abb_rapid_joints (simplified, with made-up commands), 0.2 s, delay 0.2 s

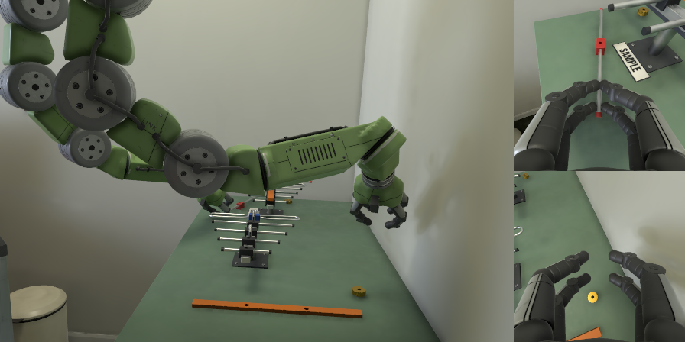R joints 30 -9 51 61 64 -91 61, 606 -333 176, 64 30 -70, 42 -91 0, 26, tips 18 -21 147, 18 21 147, -18 21 146, -18 -21 147. L joints -1 -6 34 51 -22 -41 144, 642 267 32, 70 30 -64, 39 -92 -1, 0, tips 18 6 146, 18 -7 146, -18 -10 147, -18 10 147. Torso joints 803. Base. Camera -178 -788 444, 66 72 -20, 74 -67 4
T_ROB_R: MoveAbsJ [30.2,-9.0,51.0,60.5,63.7,-90.5,61.1], v10, fine, tool0;
T_ROB_R: g_MoveTo 25.9;
T_ROB_R: Set_thumb [18.4,-21.2,146.9];
T_ROB_R: Set_index [18.4,20.7,146.8];
T_ROB_R: Set_middle [-18.4,21.3,146.3];
T_ROB_R: Set_ring [-18.4,-21.0,146.5];
T_ROB_L: MoveAbsJ [-0.9,-6.2,33.7,51.3,-21.6,-41.4,143.5], v10, fine, tool0;
T_ROB_L: g_MoveTo 0.0;
T_ROB_L: Set_thumb [18.4,6.5,145.9];
T_ROB_L: Set_index [18.4,-6.6,145.7];
T_ROB_L: Set_middle [-18.4,-10.2,146.9];
T_ROB_L: Set_ring [-18.4,10.4,146.7];
Set_torso [803.4];
Set_base [0.0,0.0,0.0];

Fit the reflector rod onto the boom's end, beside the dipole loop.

T_ROB_R: MoveAbsJ [30.2,-9.0,51.0,60.6,63.8,-90.5,61.1], v10, fine, tool0;
T_ROB_R: g_MoveTo 25.7;
T_ROB_R: Set_thumb [18.4,-21.3,146.9];
T_ROB_R: Set_index [18.4,20.8,146.7];
T_ROB_R: Set_middle [-18.4,20.6,146.2];
T_ROB_R: Set_ring [-18.4,-20.5,146.4];
T_ROB_L: MoveAbsJ [-2.1,-9.5,34.8,54.0,-22.0,-42.7,145.1], v80, fine, tool0;
T_ROB_L: Set_thumb [18.4,4.3,144.9];
T_ROB_L: Set_index [18.4,-2.9,144.1];
T_ROB_L: Set_middle [-18.4,-3.3,144.2];
T_ROB_L: Set_ring [-18.4,3.6,144.1];
Set_base [0.0,0.1,0.0];
